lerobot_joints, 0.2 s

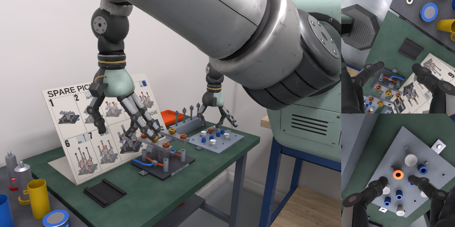R joints 110 47 -128 107 -64 6 -71, 504 -286 55, 1 0 -100, -78 -63 -1, 36, tips 0 -28 145, 23 102 130, 0 26 147, -23 99 133. L joints 140 51 -129 128 -74 24 6, 423 271 223, 1 1 -100, 90 44 1, 50, tips 0 35 145, 23 -99 133, 0 -33 147, -23 -96 135. Torso joints 759. Base. Camera -47 613 463, 62 -71 -33, -75 -66 2
{"right_j1.pos": 110.0, "right_j2.pos": 46.6, "right_j3.pos": -127.8, "right_j4.pos": 107.3, "right_j5.pos": -63.9, "right_j6.pos": 5.8, "right_j7.pos": -71.2, "right_grip.pos": 29, "right_thumb_x.pos": 0.0, "right_thumb_y.pos": -27.8, "right_thumb_z.pos": 144.9, "right_index_x.pos": 23.0, "right_index_y.pos": 101.5, "right_index_z.pos": 130.2, "right_middle_x.pos": 0.0, "right_middle_y.pos": 26.1, "right_middle_z.pos": 146.5, "right_ring_x.pos": -23.0, "right_ring_y.pos": 98.8, "right_ring_z.pos": 132.6, "left_j1.pos": 140.2, "left_j2.pos": 51.3, "left_j3.pos": -128.7, "left_j4.pos": 128.2, "left_j5.pos": -74.4, "left_j6.pos": 23.9, "left_j7.pos": 6.0, "left_grip.pos": 39, "left_thumb_x.pos": 0.0, "left_thumb_y.pos": 34.6, "left_thumb_z.pos": 144.8, "left_index_x.pos": 23.0, "left_index_y.pos": -98.7, "left_index_z.pos": 132.6, "left_middle_x.pos": 0.0, "left_middle_y.pos": -32.7, "left_middle_z.pos": 146.7, "left_ring_x.pos": -23.0, "left_ring_y.pos": -95.6, "left_ring_z.pos": 135.1, "t1.pos": 759.5, "forward.pos": 0.0, "left.pos": 0.0, "turn_left.pos": 0.0}

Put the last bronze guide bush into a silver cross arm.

{"right_j1.pos": 104.7, "right_j2.pos": 47.6, "right_j3.pos": -123.6, "right_j4.pos": 105.8, "right_j5.pos": -65.3, "right_j6.pos": 2.8, "right_j7.pos": -72.8, "right_grip.pos": 13, "right_thumb_x.pos": 0.0, "right_thumb_y.pos": -16.8, "right_thumb_z.pos": 144.9, "right_index_x.pos": 23.0, "right_index_y.pos": 103.1, "right_index_z.pos": 129.4, "right_middle_x.pos": 0.0, "right_middle_y.pos": 15.1, "right_middle_z.pos": 146.5, "right_ring_x.pos": -23.0, "right_ring_y.pos": 103.1, "right_ring_z.pos": 128.3, "left_j1.pos": 140.1, "left_j2.pos": 51.3, "left_j3.pos": -128.7, "left_j4.pos": 128.3, "left_j5.pos": -74.3, "left_j6.pos": 23.8, "left_j7.pos": 6.0, "left_grip.pos": 40, "left_thumb_x.pos": 0.0, "left_thumb_y.pos": 35.0, "left_thumb_z.pos": 144.9, "left_index_x.pos": 23.0, "left_index_y.pos": -103.6, "left_index_z.pos": 127.9, "left_middle_x.pos": 0.0, "left_middle_y.pos": -33.2, "left_middle_z.pos": 146.8, "left_ring_x.pos": -23.0, "left_ring_y.pos": -99.6, "left_ring_z.pos": 131.6, "t1.pos": 760.3, "forward.pos": 0.0, "left.pos": -0.1, "turn_left.pos": 0.0}
